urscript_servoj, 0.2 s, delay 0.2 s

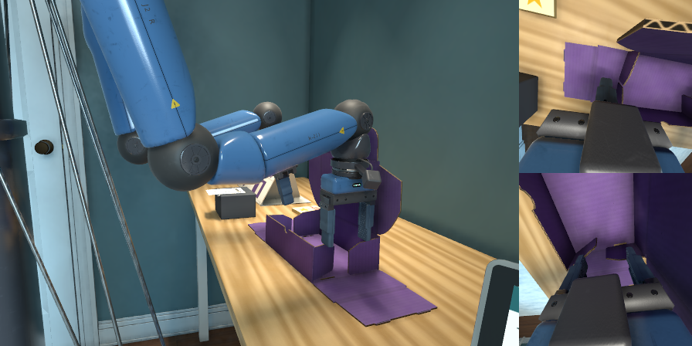R joints -10 11 94 2 -104 -80, 497 -136 79, 2 3 -100, 100 0 2, 73. L joints -12 3 105 -2 -94 12, 495 134 92, 25 -2 -97, 1 -100 2, 0. Torso joints 719. Base. Camera 111 -692 309, 34 93 -16, 94 -35 0
servoj([-0.1738, 0.1962, 1.6356, 0.0307, -1.8129, -1.3937]) # right
rq_move(56) # right
servoj([-0.2083, 0.0555, 1.8308, -0.0300, -1.6343, 0.2124]) # left
rq_move(255) # left
set_torso([0.719])
set_base([0.000, 0.000, 0.0000])

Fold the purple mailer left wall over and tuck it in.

servoj([-0.1699, 0.2051, 1.5877, 0.0462, -1.7890, -1.4022]) # right
rq_move(54) # right
servoj([0.0313, 0.1156, 1.6811, 0.0266, -1.7353, -0.0149]) # left
set_base([0.000, 0.000, -0.0001])
